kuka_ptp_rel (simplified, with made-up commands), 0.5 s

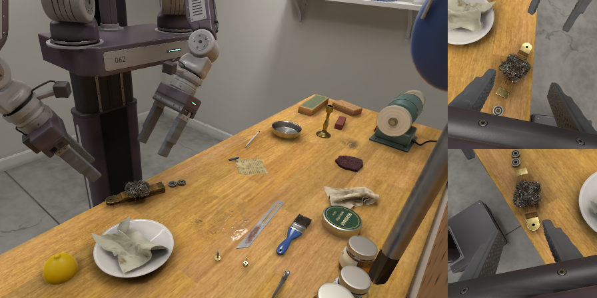R joints 49 56 99 38 49 30, 368 -359 1001, 19 49 -85, 94 -35 1, 59. L joints -34 60 83 63 35 66, 411 -216 1021, -6 -58 -81, -100 10 0, 76. Torso joints 835. Camera 949 -641 1395, -53 69 -49, 77 63 6

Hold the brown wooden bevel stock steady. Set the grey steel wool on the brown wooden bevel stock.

R: PTP_REL {A1 0.66, A2 -0.39, A3 -0.06, A4 -0.60, A5 0.54, A6 0.03}
L: PTP_REL {A1 -0.09, A2 -0.10, A3 0.21, A4 0.18, A5 -0.11, A6 -0.15}
